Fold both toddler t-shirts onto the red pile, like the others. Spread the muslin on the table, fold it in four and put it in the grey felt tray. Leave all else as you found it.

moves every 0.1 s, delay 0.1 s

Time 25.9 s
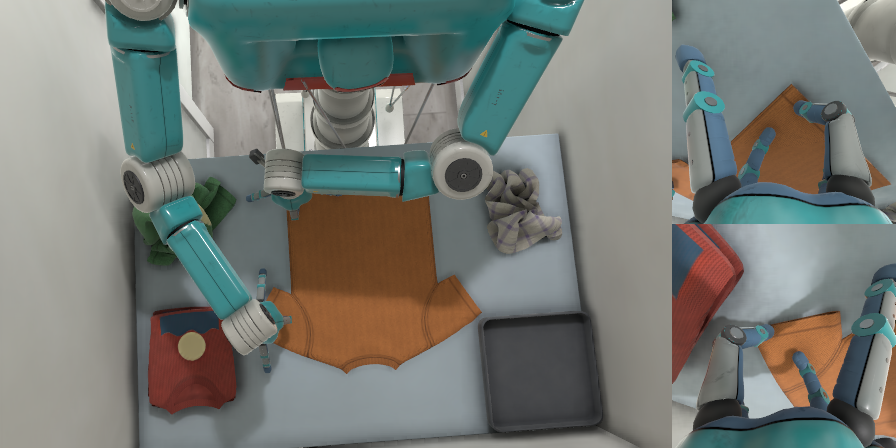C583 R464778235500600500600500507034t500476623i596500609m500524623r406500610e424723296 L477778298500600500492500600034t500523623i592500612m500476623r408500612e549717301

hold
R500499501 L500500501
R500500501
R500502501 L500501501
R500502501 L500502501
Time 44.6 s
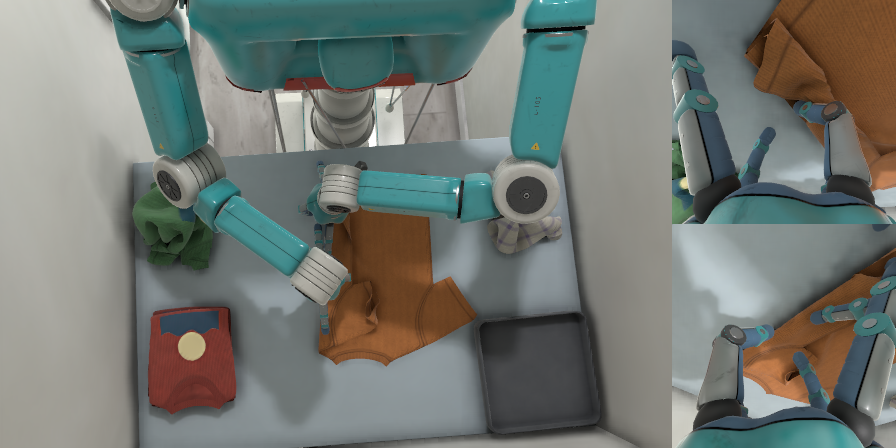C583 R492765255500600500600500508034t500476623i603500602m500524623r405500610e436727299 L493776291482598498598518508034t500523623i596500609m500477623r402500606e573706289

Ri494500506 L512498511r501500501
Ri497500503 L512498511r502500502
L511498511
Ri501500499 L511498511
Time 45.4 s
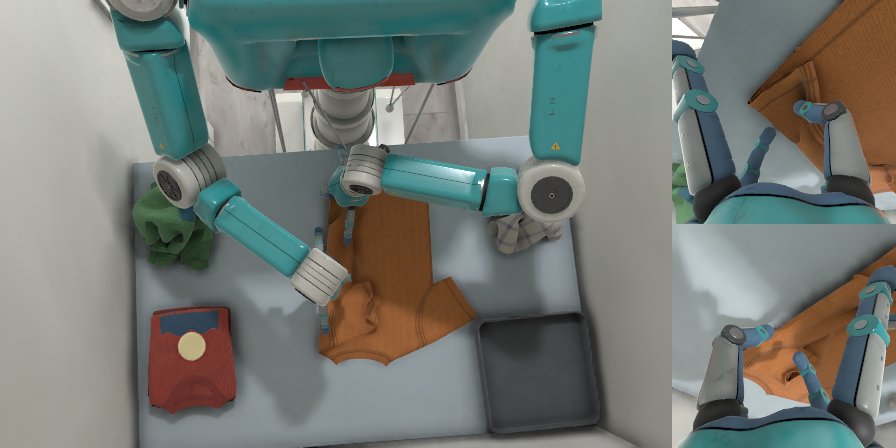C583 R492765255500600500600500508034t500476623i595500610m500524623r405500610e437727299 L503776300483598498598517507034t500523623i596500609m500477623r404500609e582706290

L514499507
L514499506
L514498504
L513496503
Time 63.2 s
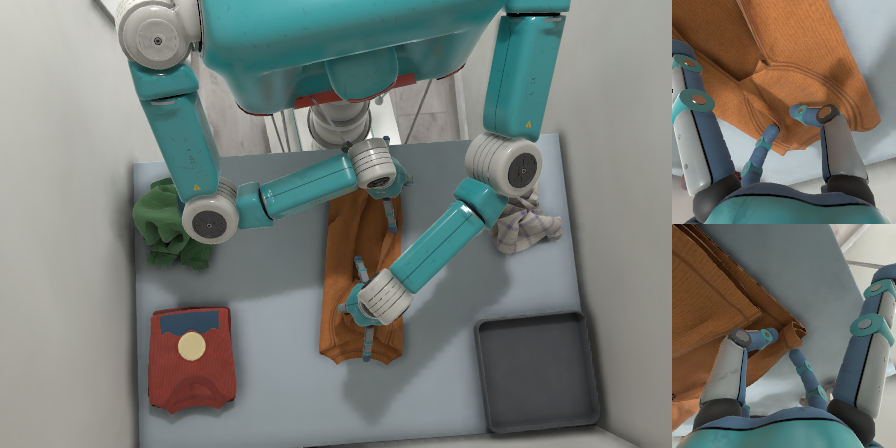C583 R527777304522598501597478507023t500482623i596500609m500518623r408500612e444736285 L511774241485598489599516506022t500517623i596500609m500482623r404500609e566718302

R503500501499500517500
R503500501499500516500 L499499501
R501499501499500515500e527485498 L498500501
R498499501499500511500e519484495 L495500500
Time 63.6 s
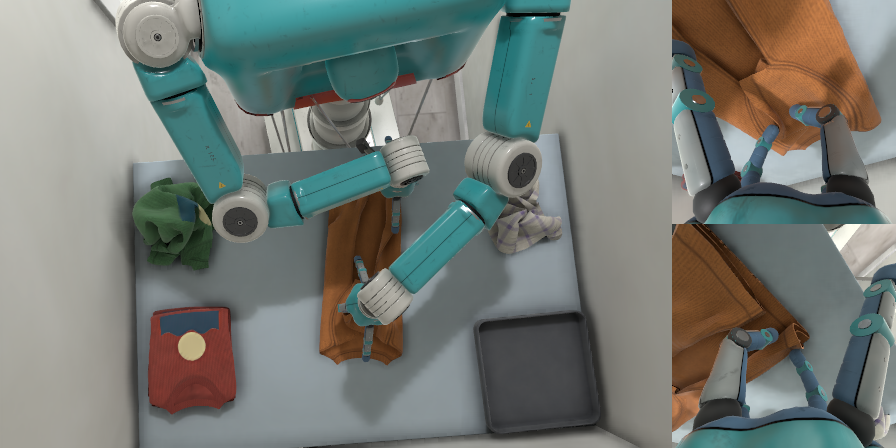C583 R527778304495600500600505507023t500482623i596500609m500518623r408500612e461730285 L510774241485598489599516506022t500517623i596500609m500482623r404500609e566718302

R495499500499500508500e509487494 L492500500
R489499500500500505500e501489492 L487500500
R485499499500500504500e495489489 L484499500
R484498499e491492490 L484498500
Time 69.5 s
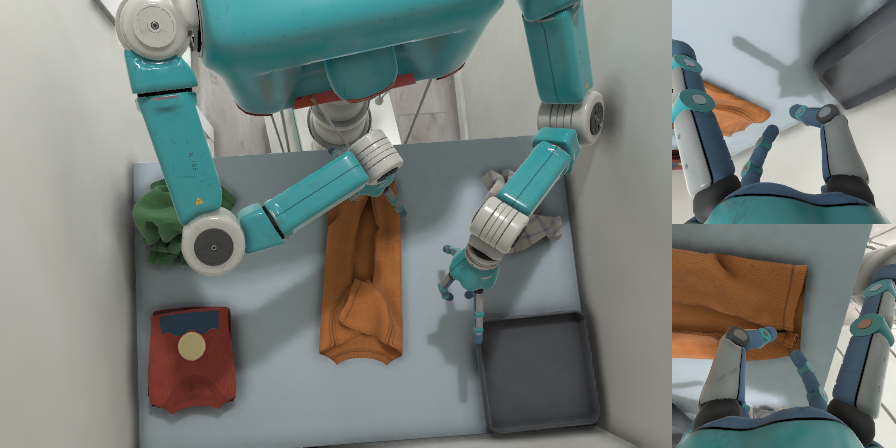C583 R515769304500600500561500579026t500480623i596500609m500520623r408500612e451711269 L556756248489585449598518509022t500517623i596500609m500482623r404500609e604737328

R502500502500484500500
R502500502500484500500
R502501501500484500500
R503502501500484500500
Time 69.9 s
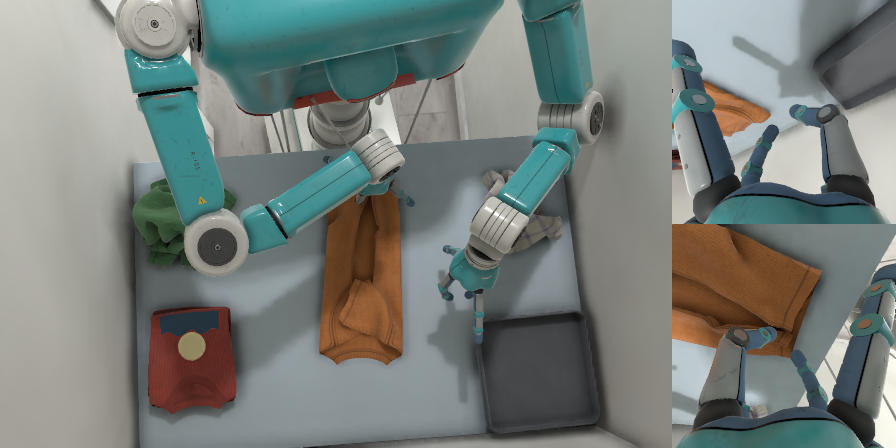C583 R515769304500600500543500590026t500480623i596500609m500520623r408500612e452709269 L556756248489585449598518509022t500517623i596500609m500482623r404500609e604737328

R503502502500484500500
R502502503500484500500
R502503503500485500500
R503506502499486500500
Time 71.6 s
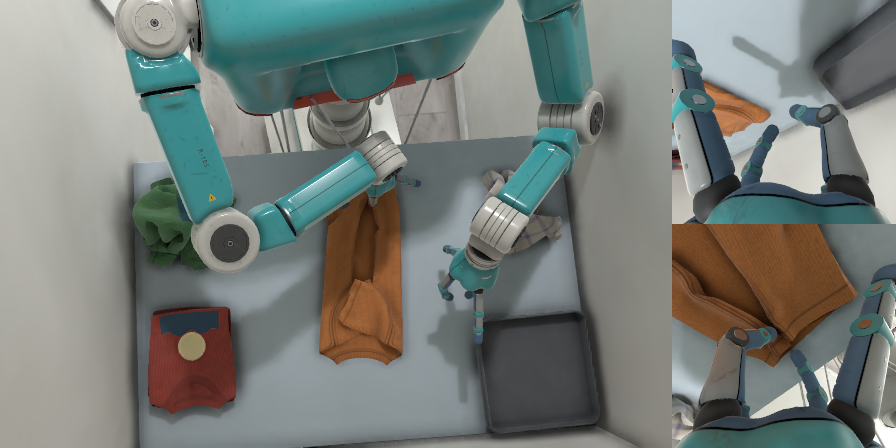C583 R517777306500600500501500600026t500480623i596500609m500520623r408500612e456709270 L556756248489585449598518509022t500517623i596500609m500482623r404500609e604737328

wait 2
R501499501
R501500501
R501501501
R501502501
R501502501
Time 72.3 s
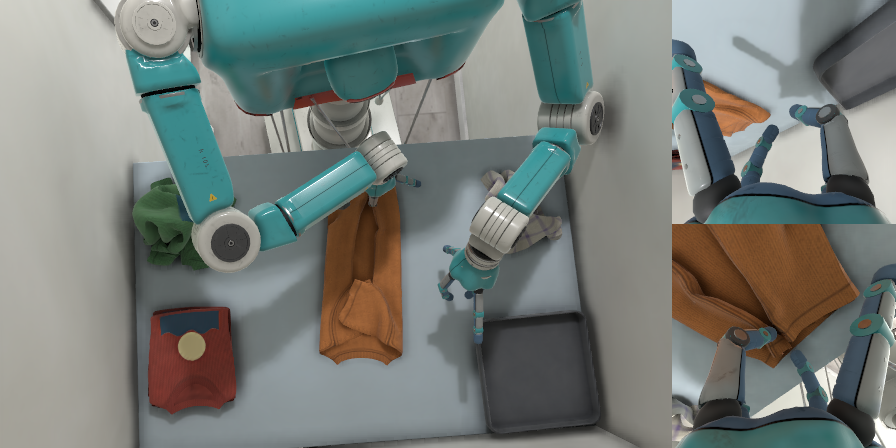C583 R517777306500600500501500600026t500480623i596500609m500520623r408500612e456709270 L556756248489585449598518509022t500517623i596500609m500482623r404500609e604737328

R500501501
R500501501
R500501501
R501501501
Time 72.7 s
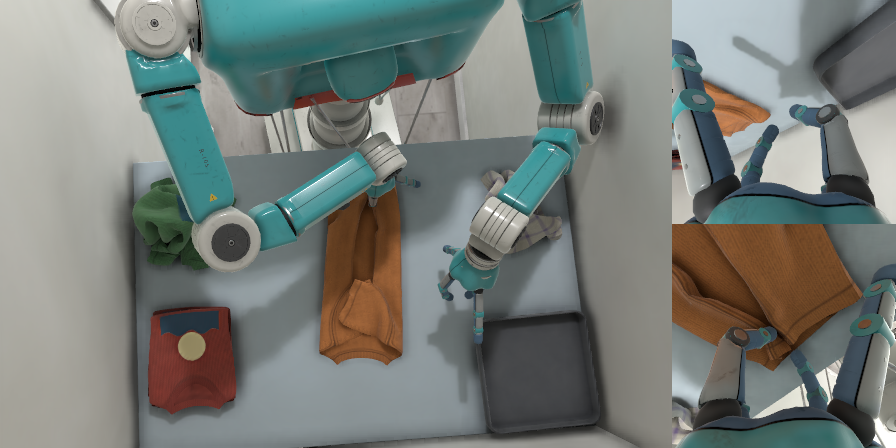C583 R517778306500600500501500600026t500480623i596500609m500520623r408500612e456710270 L556756248489585449598518509022t500517623i596500609m500482623r404500609e604737328

R501501501
hold
hold
hold
Le493505502
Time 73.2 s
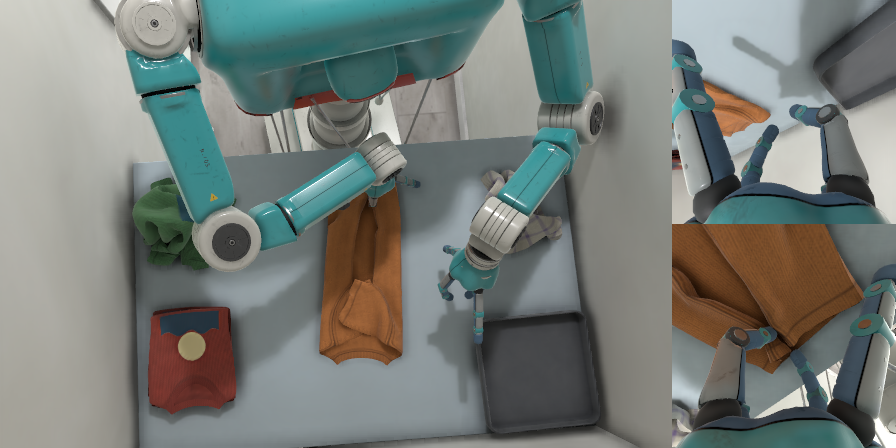C583 R517779306500600500501500600026t500480623i596500609m500520623r408500612e456710270 L556756248489585449598518509022t500517623i596500609m500482623r404500609e604737328

Le481514506
L498499501e471520508
Le467520508
L499498500e466517507
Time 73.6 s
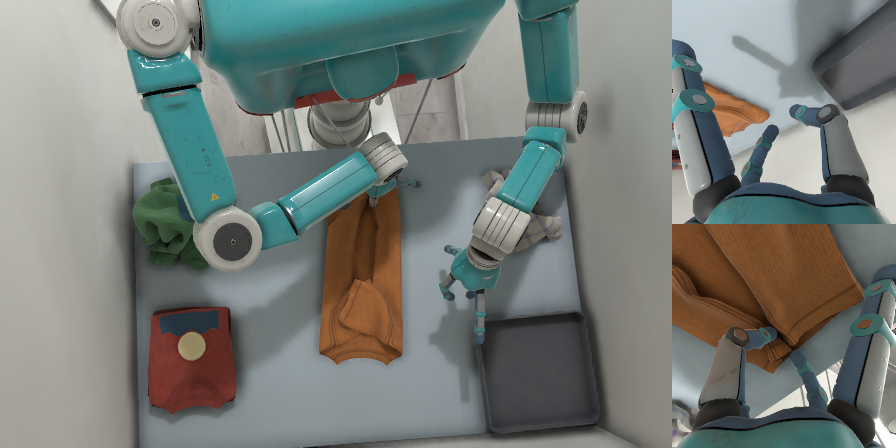C583 R518779306500600500501500600026t500480623i596500609m500520623r408500612e456710270 L557756248489585449598518509022t500517623i596500609m500482623r404500609e594744331

Le465514507
L499498501e465512507
Le475507504
L499499501500500500500
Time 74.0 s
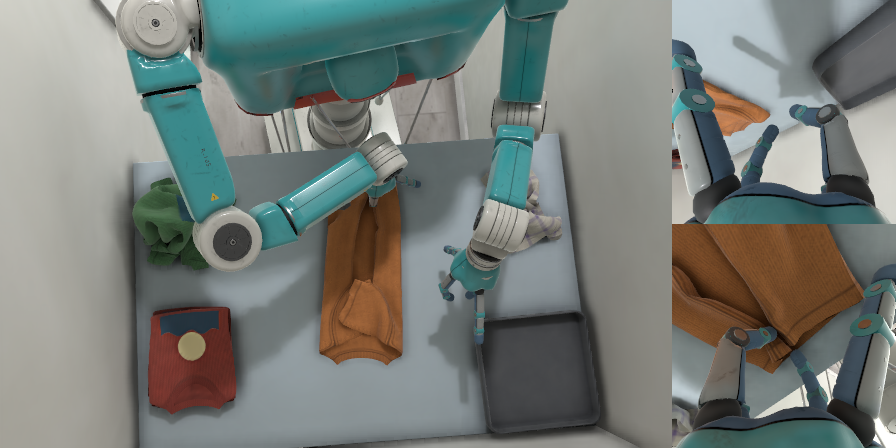C583 R518779306500600500501500600026t500480623i596500609m500520623r408500612e456710270 L557756248489586449598518509022t500517623i596500609m500482623r404500609e582749333

hold
hold
hold
R500500500
R500501500
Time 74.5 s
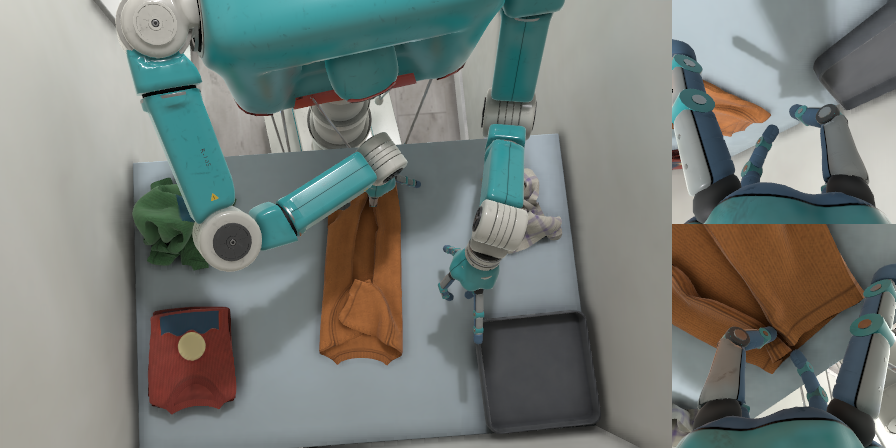C583 R518779306500600500501500600026t500480623i596500609m500520623r408500612e456710270 L557756248489586450598518509022t500517623i596500609m500482623r404500609e580749333

R500501501
R500501501
R500501501
R500501501
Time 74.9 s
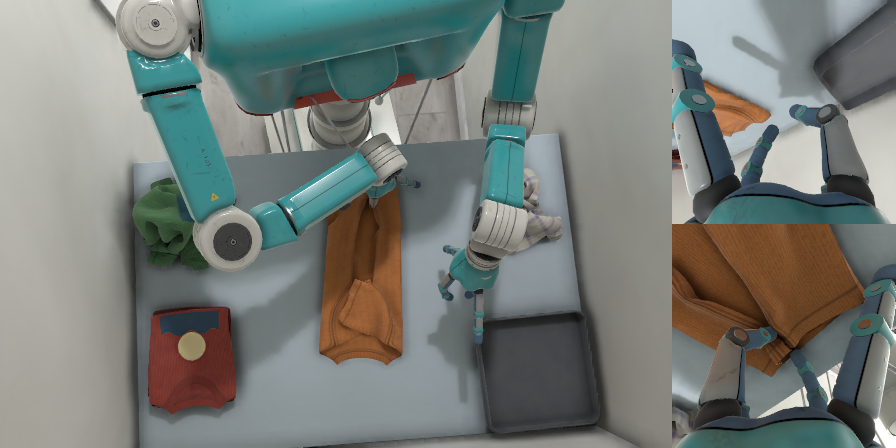C583 R518780306500600500501500600026t500480623i596500609m500520623r408500612e456710270 L557756248489586449598518509022t500517623i596500609m500482623r404500609e580749333

R500501501
R499501501
R499501501
Rt500499501
Rm500501501
hold
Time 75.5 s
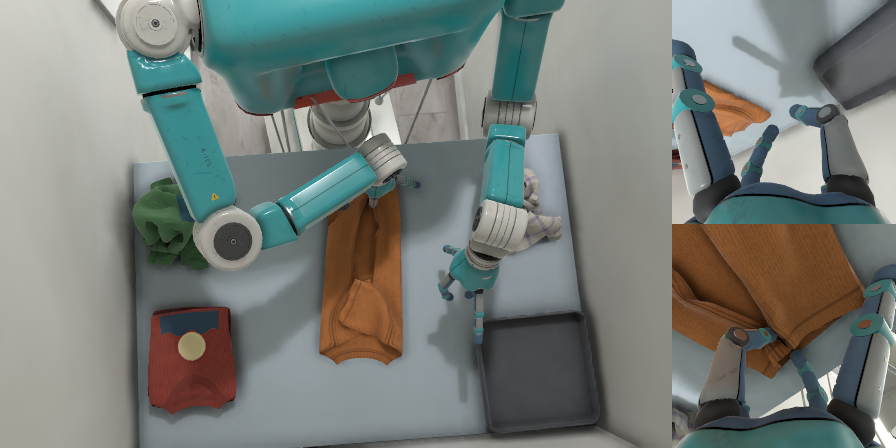C583 R518780306500600500501500600026t500480623i596500609m500520623r408500612e456711270 L557756248489586449598518509022t500517623i596500609m500482623r404500609e580749333

hold
R500501500t500504500m500495500
R500501499t500505500
R499501498m500495500
R499501498t500504500m500495500
R499501498t500504500m500495500
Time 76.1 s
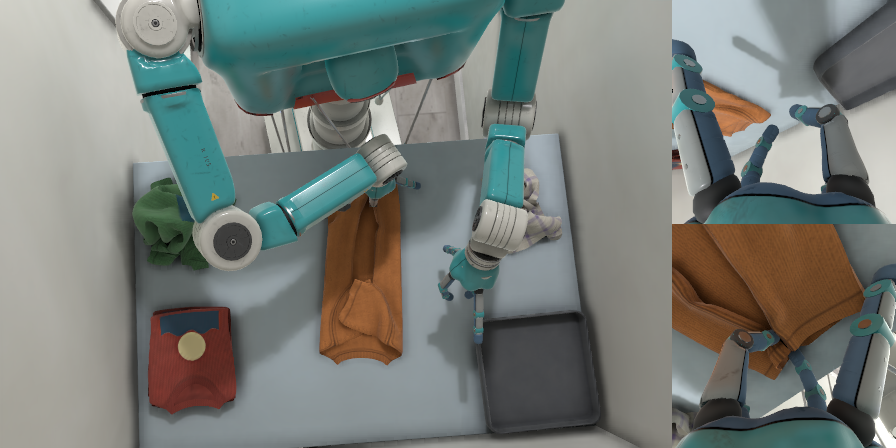C583 R518780305500600500501500600016t500486622i596500609m500515623r408500612e456711270 L557756248489586449598518509022t500517623i596500609m500482623r404500609e580749333

R499501498m500495500
R499501497t500503501m500495500
R499501497t500503501m500495500
R499501497t500503501m500495500
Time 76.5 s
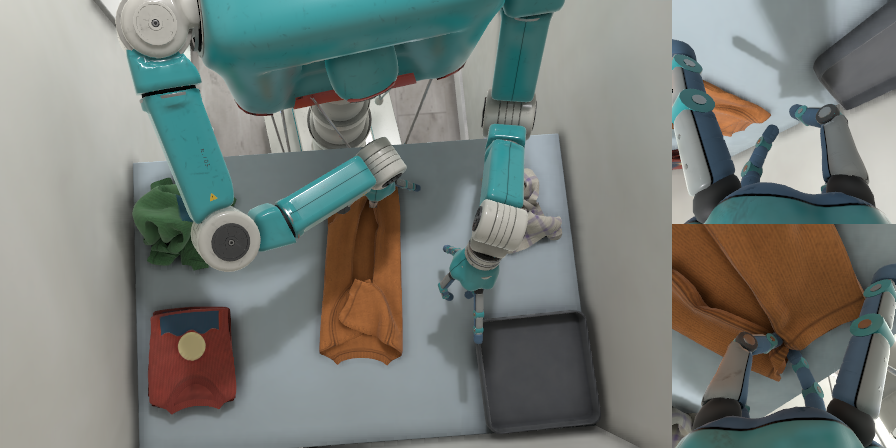C583 R518780304500600500501500600007t500490622i596500609m500511623r408500612e455710270 L557756248489586449598518509022t500517623i596500609m500482623r404500609e580749333

R499502497t500504501m500494500
R499502497t500505500m500499499
Rt500502500m500497499
R499502498t500513492i499500501m500478487r497500497
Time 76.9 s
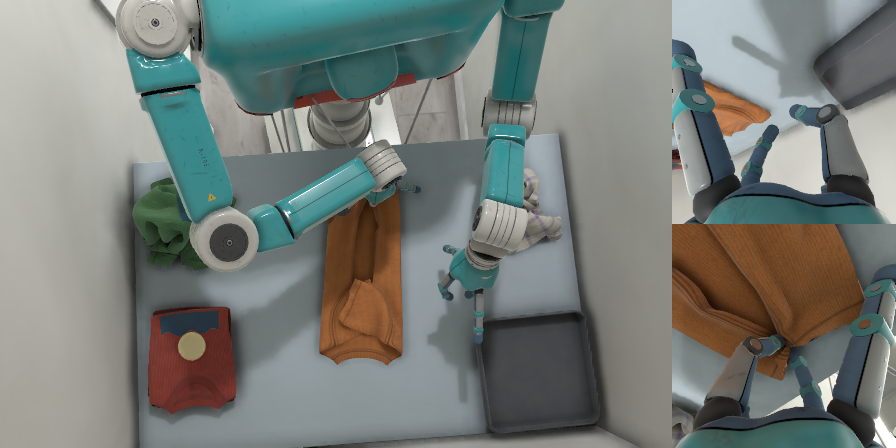C583 R518780303500600500501500600003t500493624i596500609m500510625r408500612e455710270 L557756248489586449598518509022t500517623i596500609m500482623r404500609e580749333

Rt500523481i497500503m500462469r499500499
Rt500531470i494500505m500455450r502500502
R499501500i494500505r504500503
Ri494500504r504500503
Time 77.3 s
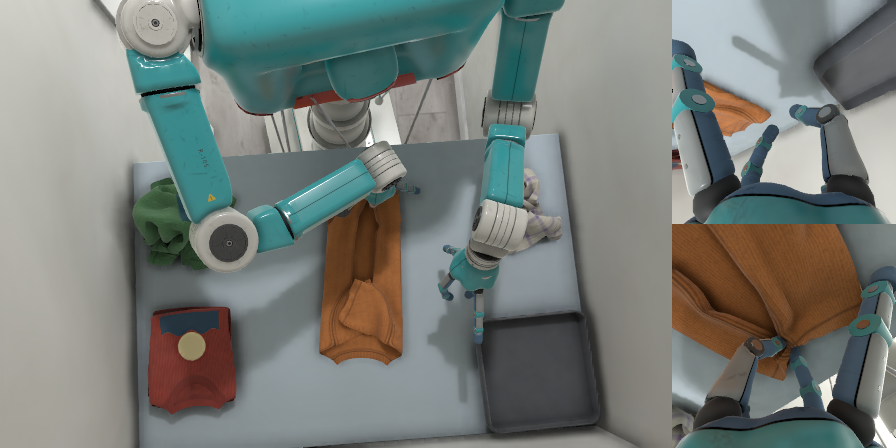C583 R518780302500600500501500600001t500495623i593500612m500509624r410500614e455710270 L557756248489586449598518509022t500517623i596500609m500482623r404500609e580749333

Ri495500504m500456451r504500503
Ri494500504r504500503
Ri494500504r503500502
Ri496500503
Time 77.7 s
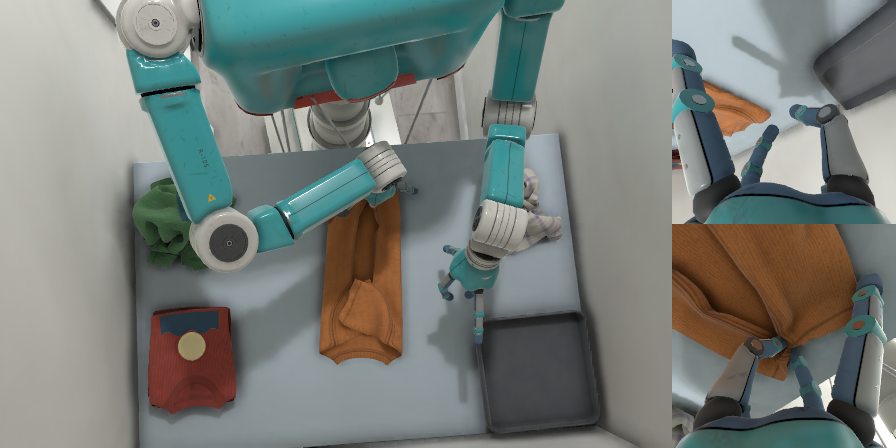C583 R518780302500600500501500600000t500495622i586500616m500509624r414500617e455710270 L557756248489586449598518509022t500517623i596500609m500482623r404500609e580749333

Ri496500502
hold
Ri499500500
Ri497500501
Ri496500502
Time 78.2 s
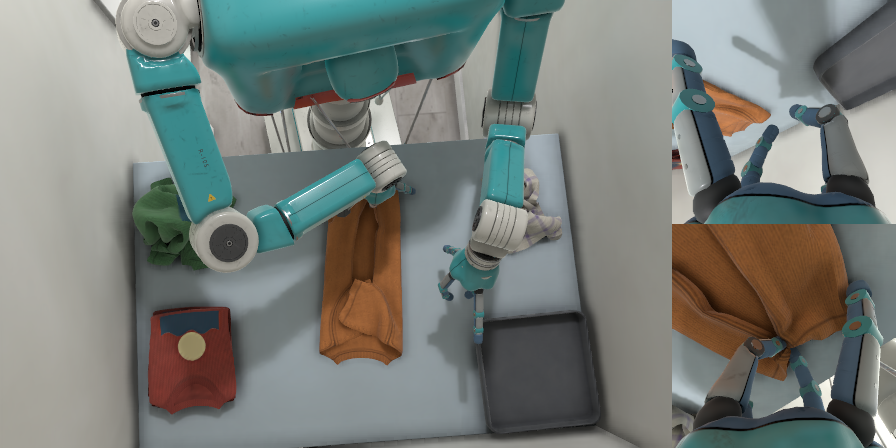C583 R518780303500600500501500600000t500495622i582500619m500509624r418500619e455710270 L557756248489586449598518509022t500517623i596500609m500482623r404500609e580749333

Ri495500502
Ri495500502
hold
hold
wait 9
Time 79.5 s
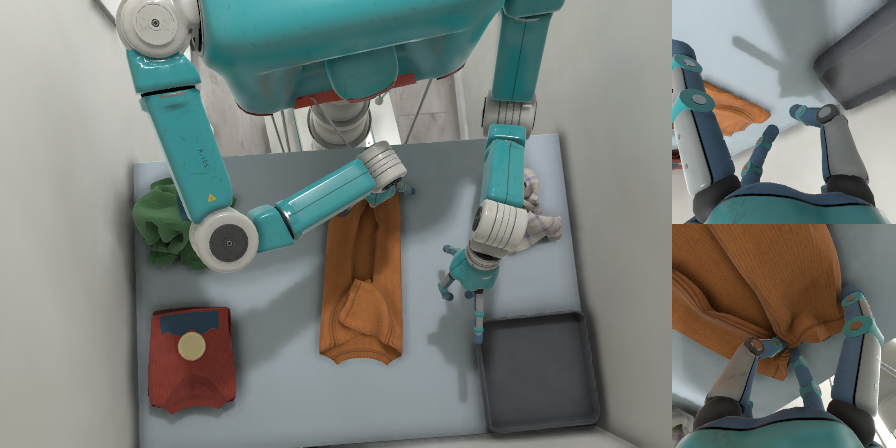C583 R518780303500600500501500600000t500495622i576500621m500509624r417500619e455710270 L557756248489586449598518509022t500517623i596500609m500482623r404500609e580749333

hold
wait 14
R499496500 L501498501
R499491499 L503498501
R500483497 L505498501
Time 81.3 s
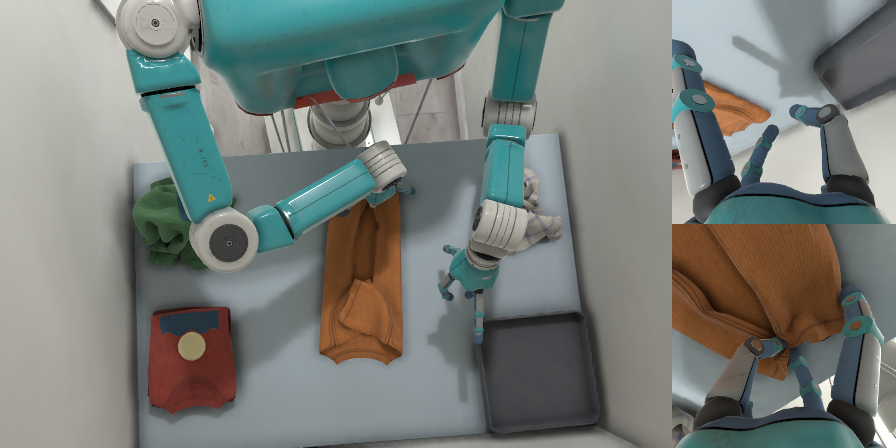C583 R518780302500600500501500600000t500495622i576500621m500509624r417500619e455710270 L557756248489586449598518509022t500517623i596500609m500482623r404500609e580749333

R500477496 L507497502
R500474494 L508497502
R500473492 L509497502
R500473490 L510497502
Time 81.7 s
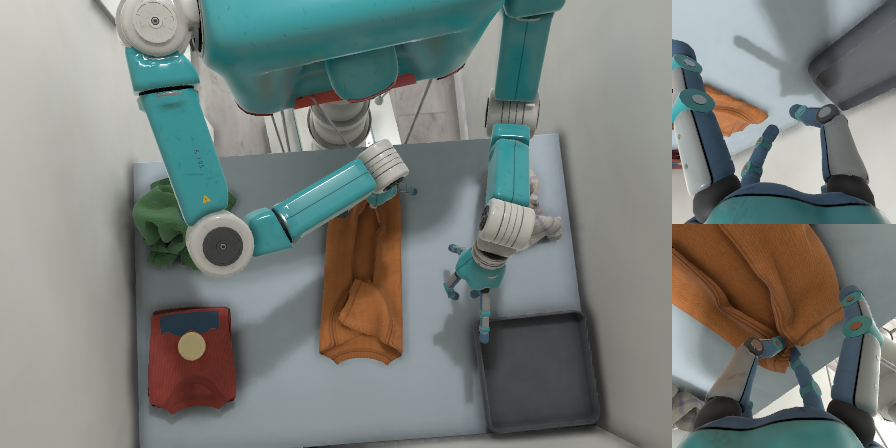C583 R517772300500600500501500600000t500495622i575500621m500509624r417500619e454705267 L560755248489586449598518509022t500517623i596500609m500482623r404500609e582749334

R500474489 L510496502
R500475486 L510496502
R500476484 L510496502
R500477481 L511497502
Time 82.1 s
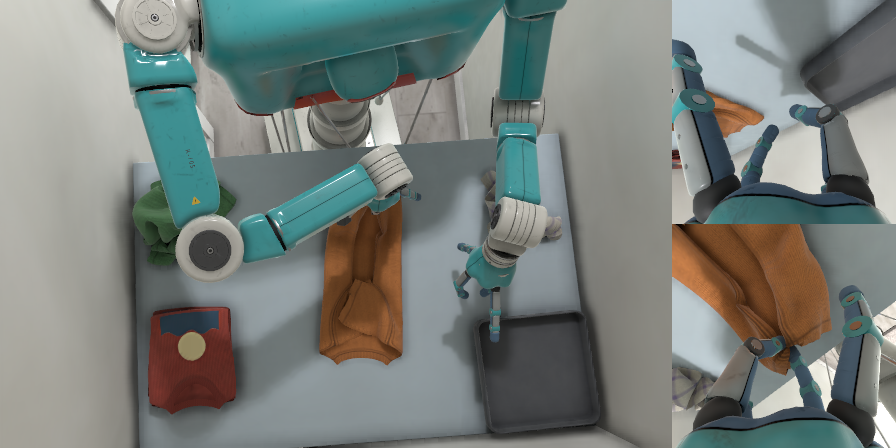C583 R518759294500600500501500600000t500495622i575500622m500509624r417500619e452696264 L564754249489586449598518509022t500517623i596500609m500482623r404500609e585749334

R500478479 L511497503
R500481477 L510496503
R499484476 L510496502
R499487476 L510495501
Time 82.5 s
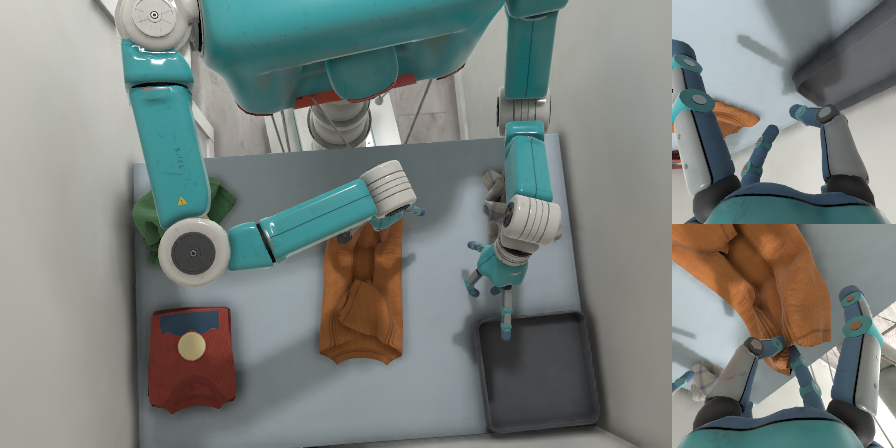C583 R518751285500600500501500600000t500495622i575500622m500509624r417500619e448690263 L569753250489586449598518509022t500517623i596500609m500482623r404500609e588749335

R499490475 L510495502
R499492474 L509495502e502500500
R499493472 L509495502e501500500
R499494472 L507495501
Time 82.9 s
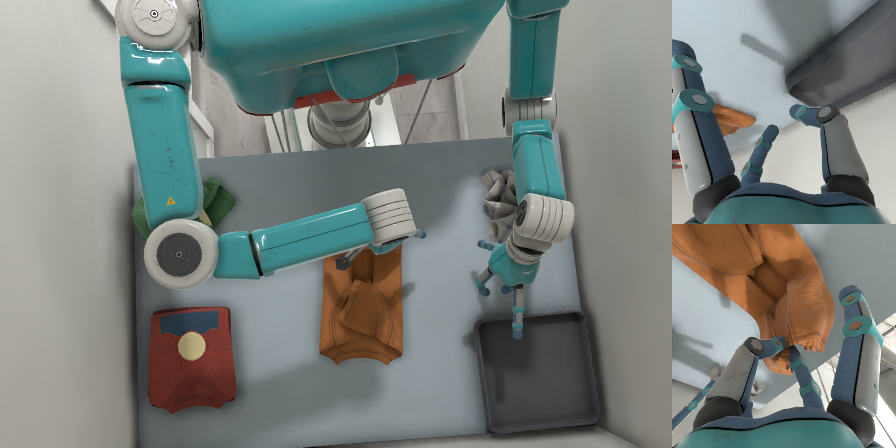C583 R517747273500600500501500600000t500495622i575500622m500509624r417500619e446688262 L573752250489586449598518509022t500517623i596500609m500482623r404500609e589749335

R500496472 L505496501
R500500472 L503498501
R499503473499500500500
R499507474
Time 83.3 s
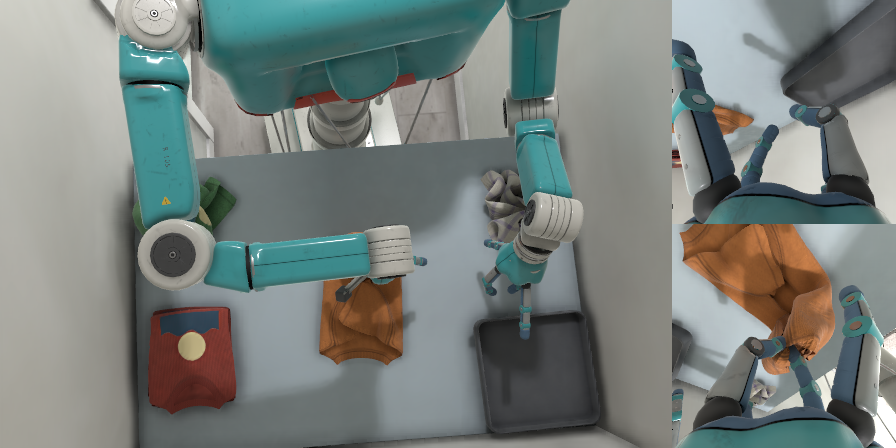C583 R517747261500600500501500600000t500495622i575500622m500509624r417500619e445687262 L575751250489586449598518509022t500517623i596500609m500482623r404500609e590748335

R499509474 L500499501
R499511475
R499512476
R499514477499500500500
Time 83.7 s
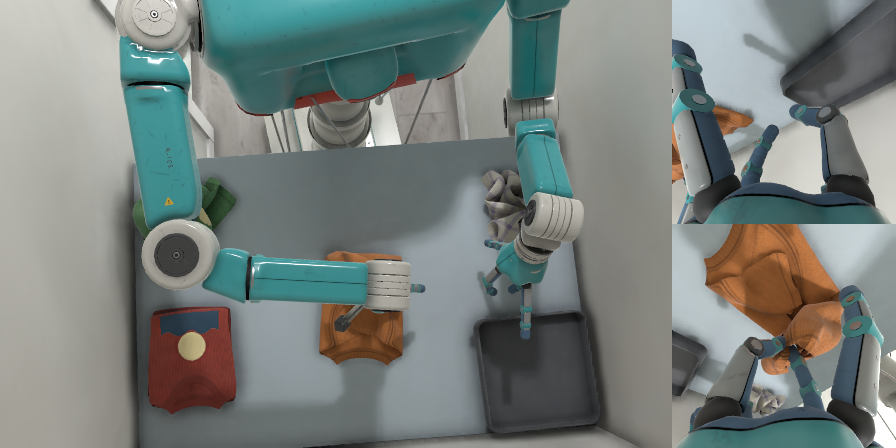C583 R517752249500600500501500600000t500495622i575500622m500509624r417500619e446690262 L575751250489586449598518509022t500517623i596500609m500482623r404500609e590748335

R499515478498500499500 L500498501
R499517480498500499500
R499519481498500499500
R500520482498500499500
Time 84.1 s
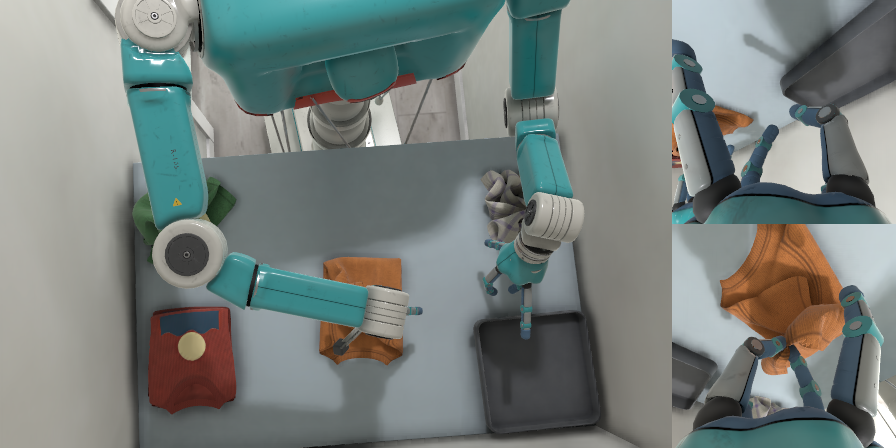C583 R517759239500600498501502600000t500495622i575500622m500509624r417500619e449694263 L575751251489586449598518509022t500517623i596500609m500482623r404500609e590748335

R499521484498500500500
R499521487498500500500
R500519490498500499500
R500514493
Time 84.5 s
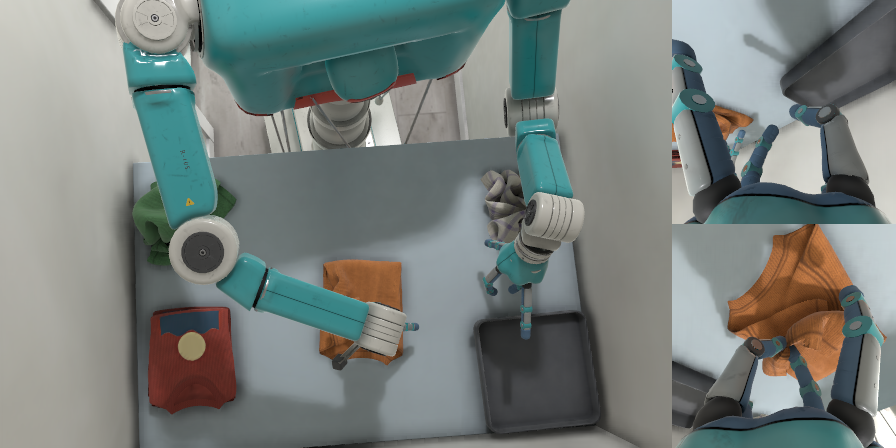C583 R517769233501600496501504600000t500495622i575500622m500509624r417500619e452699265 L576751250489586449598518509022t500517623i596500609m500482623r404500609e590748335

R500509496
R499503499499500500500
hold
hold
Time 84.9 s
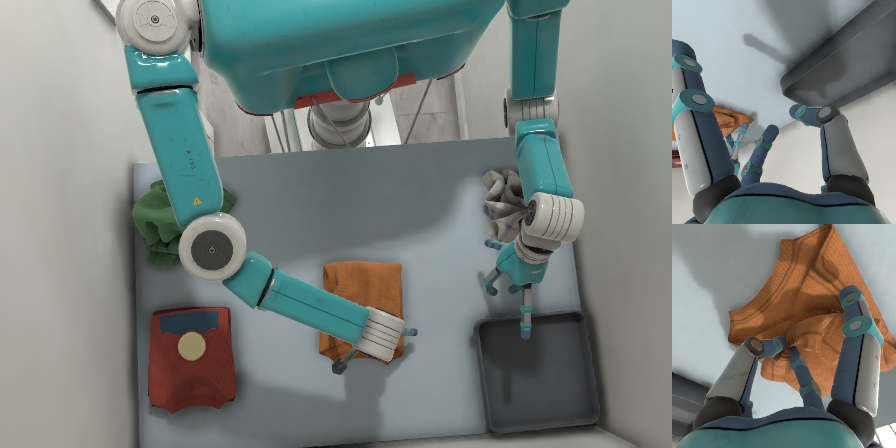C583 R517772231502600495501505600000t500495622i575500622m500509624r417500619e453701266 L576751250489586449598518509022t500517623i596500609m500482623r404500609e590748335

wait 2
R500499500
Rt500527475i502500499m500459457r496500498
Rt500513488i510500495m500475479r493500495
R500498501t500494499i513500493m500500496r489500492
Rt500487501i516500490m500510500r492500494
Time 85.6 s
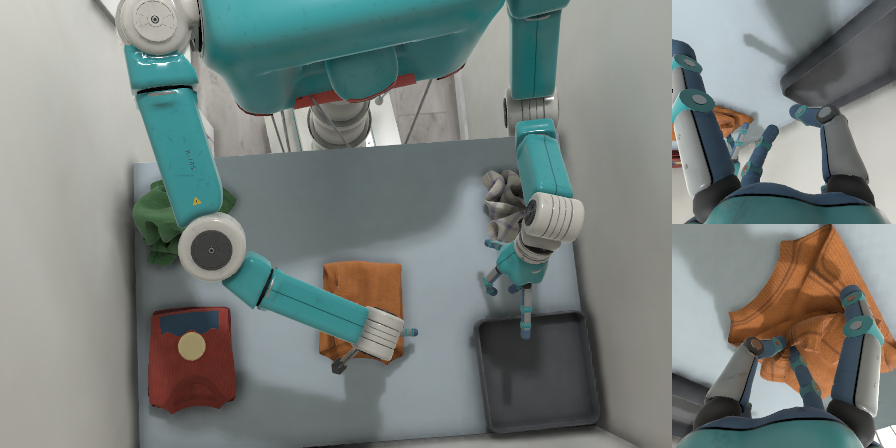C583 R517773231502600495501505600001t500494622i580500619m500508623r414500617e453701266 L576751251489586449598518509022t500517623i596500609m500482623r404500609e590748335

Rt500486502i513500491m500513501r494500495
Rt500488502m500513502r495500496
Rt500496501i505500496m500505501
hold
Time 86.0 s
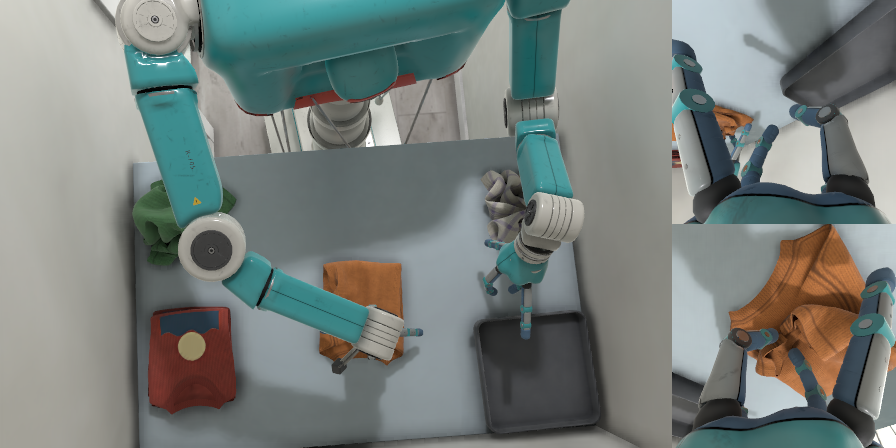C583 R517772231502600495501505600026t500480623i595500610m500520623r406500610e453701266 L576751251489586449598518509022t500517623i596500609m500482623r404500609e590748335

R500499500t500502500
R500499499m500499500
R500499496
R500500492499500499500
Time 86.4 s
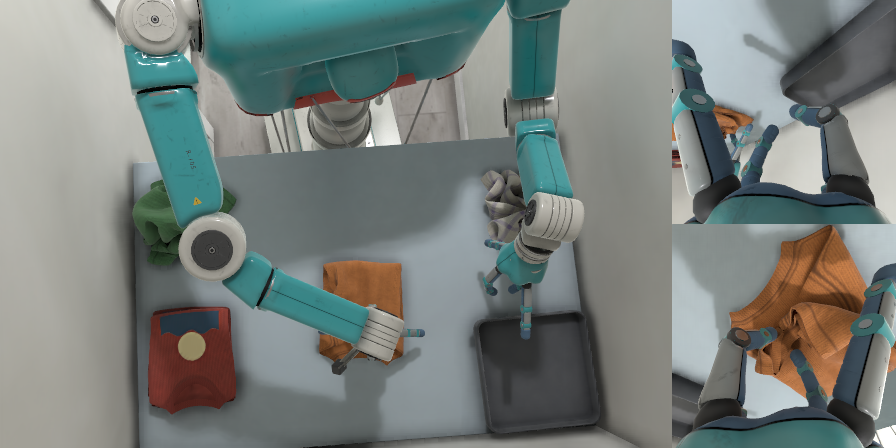C583 R517773230502600495501505600025t500481623i596500609m500519623r404500609e454701266 L576751251489586449598518509022t500517623i596500609m500482623r404500609e590748335

R500501489498500499500
R499502487498500499500
R499501486498500498500
R499500486497500498500
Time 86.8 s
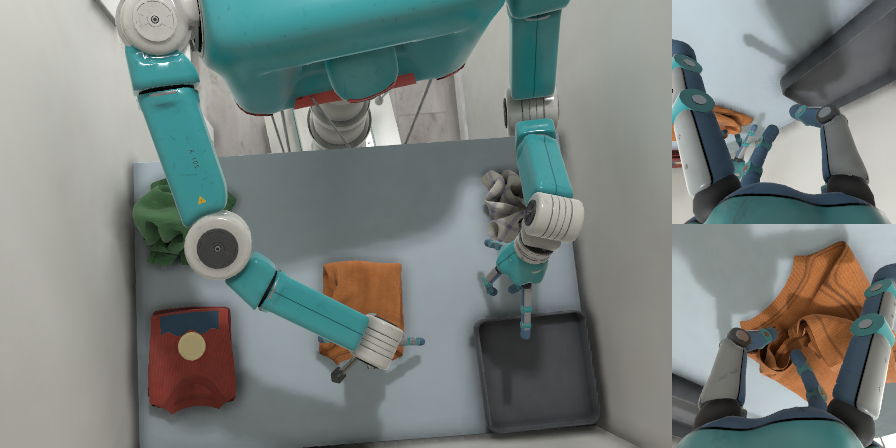C583 R517774225503600493502507600024t500481623i596500608m500519623r404500609e456702267 L576751251489586449598518509022t500517623i596500609m500482623r404500609e590748335

R499499486497500499500
R500499485497500499500
R500498485497500499500
R499497486497500499500
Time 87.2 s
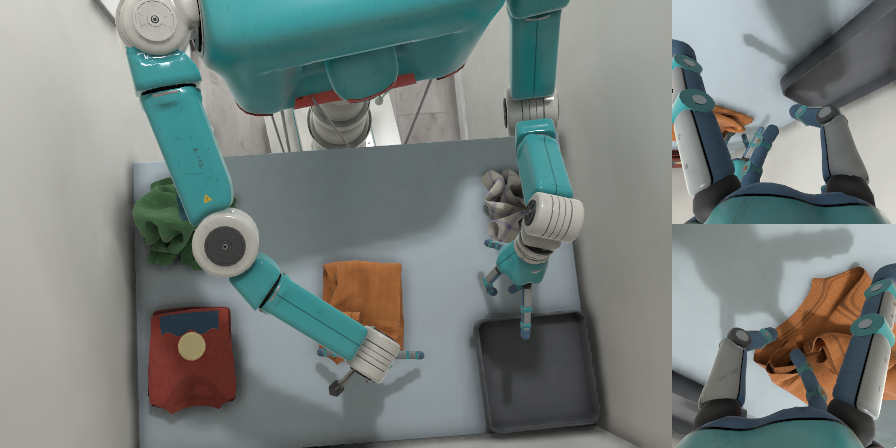C583 R517774219505599489502511599024t500481623i596500608m500519623r404500609e459702268 L576751251489586449598518509022t500517623i596500609m500482623r404500609e590748335

R499494488497500499500
R500490490497500499500
R500487494
R500486498500500500500
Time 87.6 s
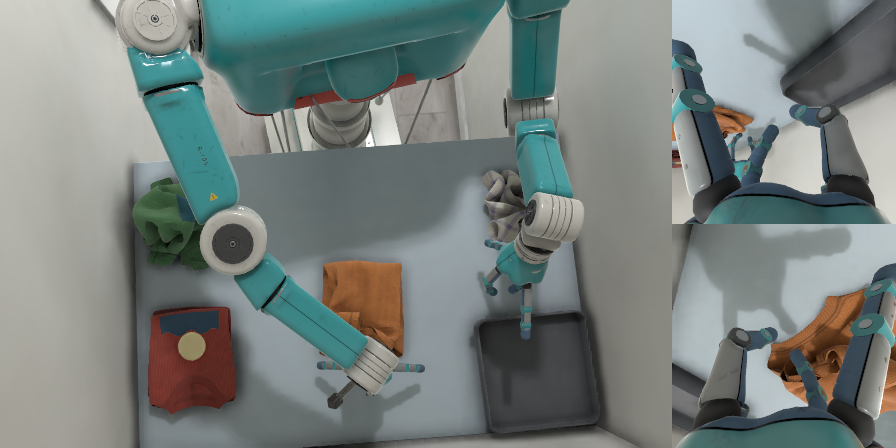C583 R517771213507599485502515599024t500481623i596500608m500519623r404500609e461700268 L576751250489586449598518509022t500517623i596500609m500482623r404500609e590748335

R500486502501500500500
R500485504501500500500e495490495
R499485507501500501500
R499486509501500501500
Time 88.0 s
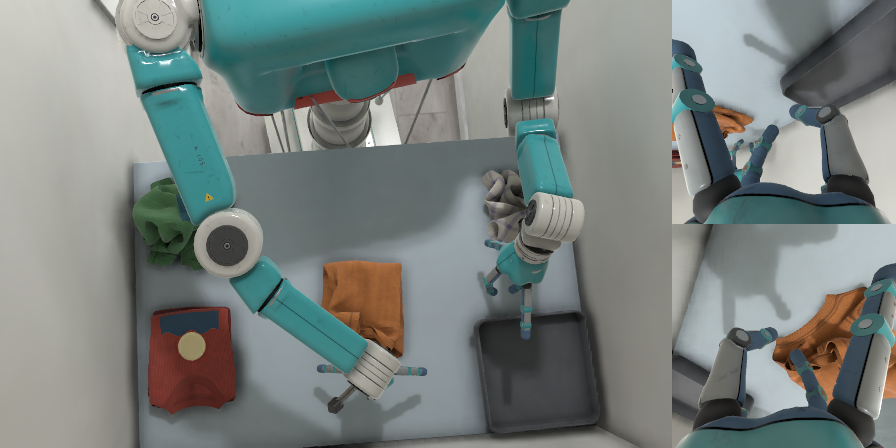C583 R517766213507599486502514599024t500481623i596500608m500519623r404500609e459696266 L576751250489586449598518509022t500517623i596500609m500482623r404500609e590748335

R499488509501500500500
R500490508501500500500
R500493506
hold
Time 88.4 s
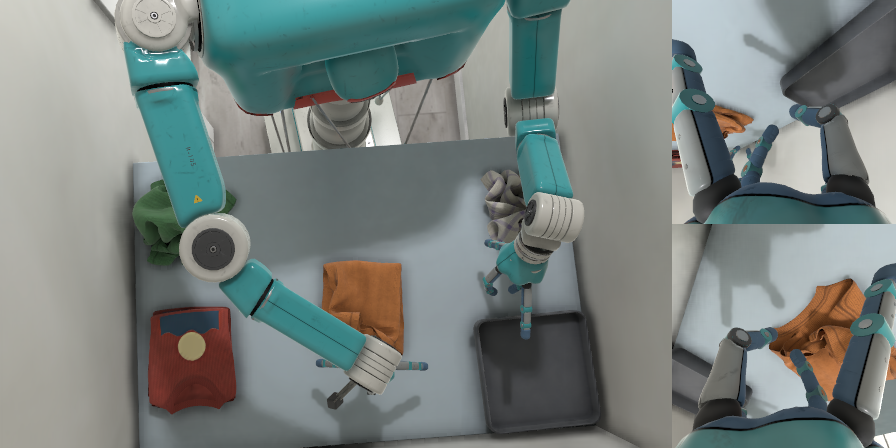C583 R517762217506599487502513599024t500481623i596500608m500519623r404500609e455694265 L575751250489586449598518509022t500517623i596500609m500482623r404500609e590748335

hold
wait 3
R499499501
hold
hold
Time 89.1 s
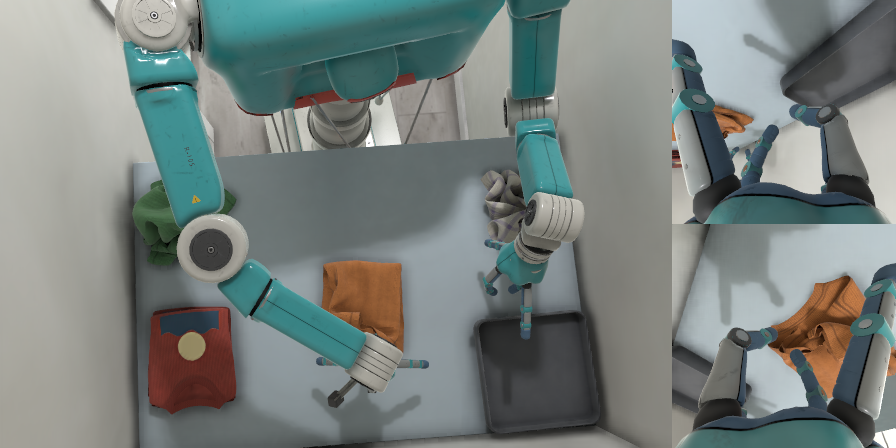C583 R517761217506599487502512599024t500481623i596500608m500519623r404500609e455694265 L576751250489586449598518509022t500517623i596500609m500482623r404500609e590748335

hold
R499498505501501500500
R499498511501502500500
R499498517501503501500
R499497522502504501500
